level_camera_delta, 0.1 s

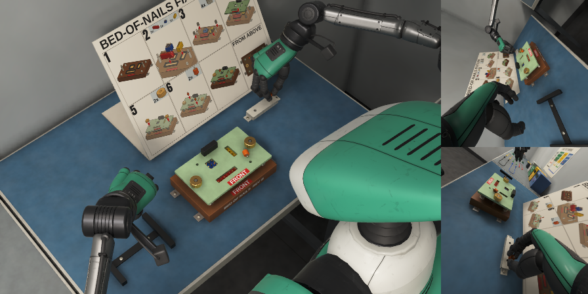R 102 1115 1009, -1 100 0, -89 -1 -45, 4, tips 15 36 124, 25 54 125, 7 56 125, -9 41 58, -21 40 53. L -184 1014 631, -33 90 29, -55 7 -83, 46, tips 15 -17 124, 24 -78 126, 6 -78 126, -10 -40 66, -22 -39 60. Camera 1156, -1 80 61, 100 1 0

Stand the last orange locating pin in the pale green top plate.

R481474475500504500496t502514495i497491497m499493496r499501499l500500499 L500500499t500501500i500500500m500500500r500500500l500500500
